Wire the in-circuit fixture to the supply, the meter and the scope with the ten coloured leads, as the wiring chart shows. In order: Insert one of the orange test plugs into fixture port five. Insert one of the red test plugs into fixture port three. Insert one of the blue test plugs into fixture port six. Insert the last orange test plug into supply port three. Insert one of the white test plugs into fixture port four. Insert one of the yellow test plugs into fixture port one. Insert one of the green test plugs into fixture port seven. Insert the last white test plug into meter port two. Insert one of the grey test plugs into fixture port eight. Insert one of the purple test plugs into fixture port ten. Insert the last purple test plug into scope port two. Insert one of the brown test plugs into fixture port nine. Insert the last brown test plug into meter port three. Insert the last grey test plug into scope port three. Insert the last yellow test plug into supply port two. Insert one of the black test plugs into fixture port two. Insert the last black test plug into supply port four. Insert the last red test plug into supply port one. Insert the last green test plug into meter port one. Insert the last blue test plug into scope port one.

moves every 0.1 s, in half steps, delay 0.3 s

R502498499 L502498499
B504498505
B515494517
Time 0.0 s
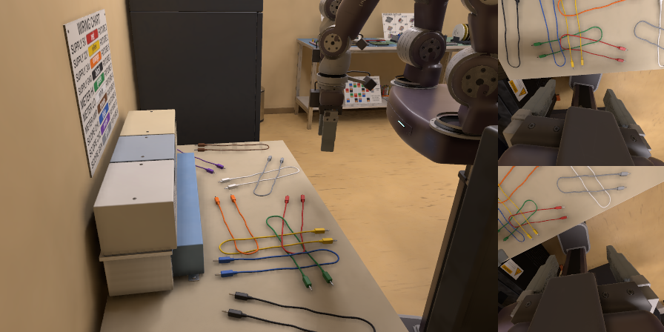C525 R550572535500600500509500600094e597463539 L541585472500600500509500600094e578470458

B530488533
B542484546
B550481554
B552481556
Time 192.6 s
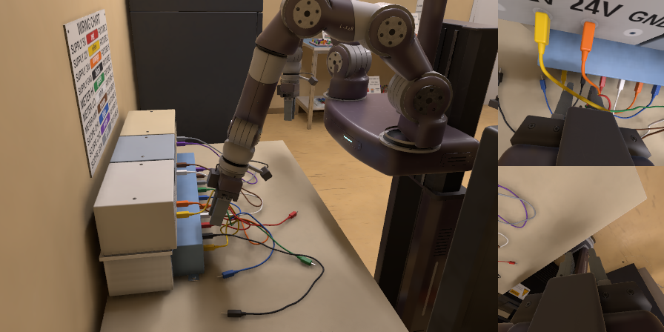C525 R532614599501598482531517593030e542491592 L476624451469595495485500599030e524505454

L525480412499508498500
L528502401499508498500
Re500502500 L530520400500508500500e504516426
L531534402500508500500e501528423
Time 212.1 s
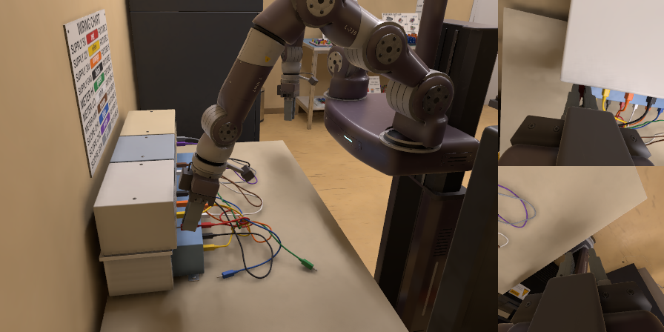C525 R532614599501598482531517593030e541491592 L464615424469595494482500598011e522505439

L474500495
L478500496
L480500495
L487500497
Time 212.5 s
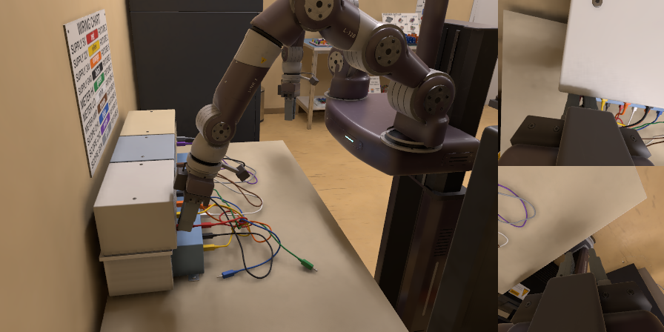C525 R532614599501598482531517593030e541491592 L462615424470595494482500598011e521506439

L496500499
hold
L496498499
hold
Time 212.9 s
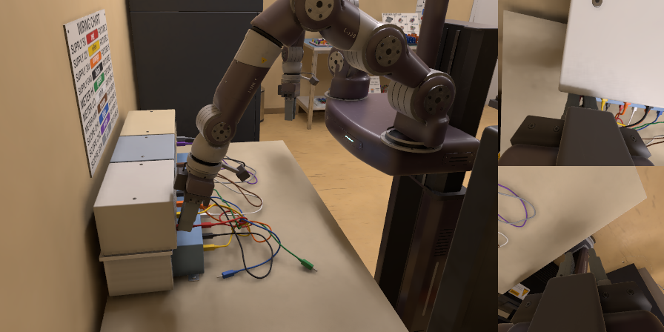C525 R532614599501598482531517593030e541491593 L462615424469595494482500598011e521506439

hold
L499500498501500502519
L501500498
L504500499
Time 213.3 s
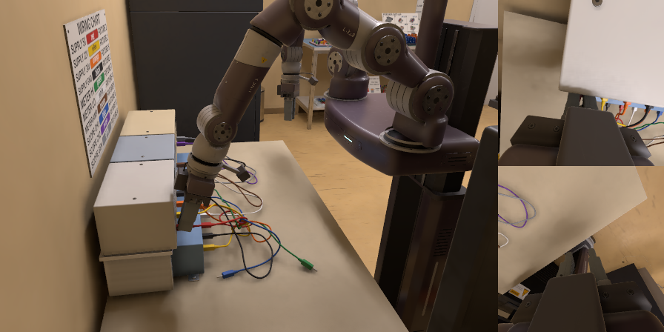C525 R532614599501598482531517593030e541491592 L462615424469595494482500598011e521506439

hold
hold
hold
hold
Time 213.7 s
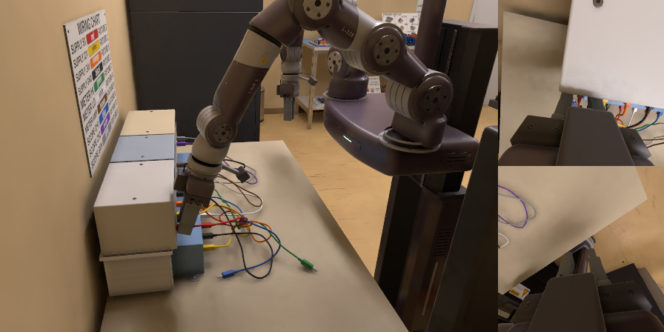C525 R531614599501598482531517593030e541491593 L462615424468595494482500598030e521506438

hold
L506494500
L515486500
L526478503502494499500
L535474505504486499500
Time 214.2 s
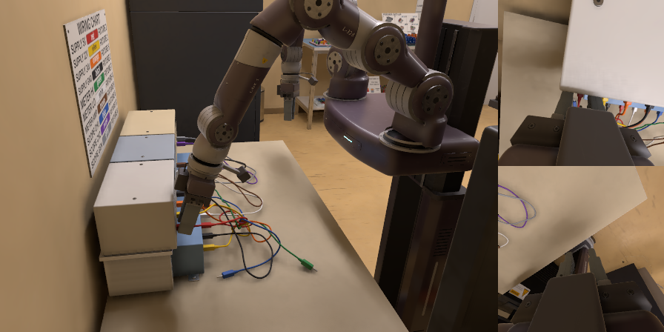C525 R531614599501598482531517593030e542491592 L462615424468595494482500598030e522505439

L546476508507472496500
L557482509512458492500
L565490511516444489500
L570496511517434487500
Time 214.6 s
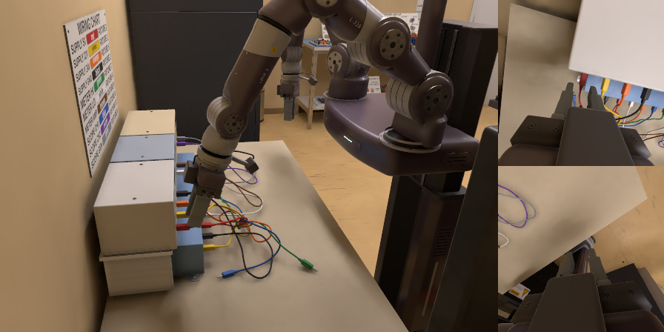C525 R532614599501598482531517593030e542491593 L469610425469595494471497596030e526499440

L572500511517428485500
L572500511515424485500
L574500510511422487500
L574500510509424487500
